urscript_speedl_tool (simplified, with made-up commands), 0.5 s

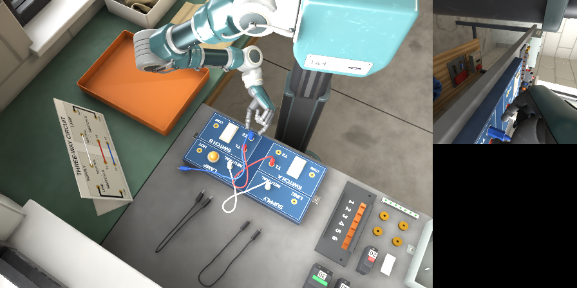R 76 1055 556, -40 58 -71, 89 7 -44, 16, tips 15 25 125, 15 68 126, 6 43 73, -10 40 66, -21 39 58. Base. Camera 1113, -4 90 43, 100 5 0

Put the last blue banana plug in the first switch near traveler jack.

speedl(in_tool([-0.038, -0.005, -0.073, 0.00, 0.00, 0.00]), a=5)
rq_move(214)
set_thumb([0.000, 0.000, 0.000])
set_index([0.000, 0.000, 0.000])
set_middle([0.000, 0.000, 0.000])
set_ring([0.000, 0.000, 0.000])
set_little([-0.001, 0.000, 0.002])
set_base([0.000, 0.000, 0.000])
